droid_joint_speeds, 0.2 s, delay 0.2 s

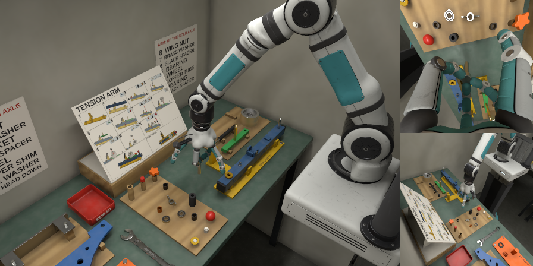R joints -13 29 117 1 33 79, 516 112 158, 1 1 -100, 40 -92 0, 15, tips 0 -16 132, 89 -29 145, 9 12 132, -9 12 132, -89 -29 145. Torso joints 834. Base. Camera -17 802 953, 49 -62 -61, -78 -63 2

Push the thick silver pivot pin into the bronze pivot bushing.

[0.27, -0.21, 0.41, -0.03, -0.19, -0.25, 1.00, 0.000, 0.000, 0.000, 0.000, 0.000, 0.000, 0.000, 0.000, 0.000, 0.000, 0.000, 0.000, 0.000, 0.000, 0.000, 0.000, 0.000, 0.000, 0.00]
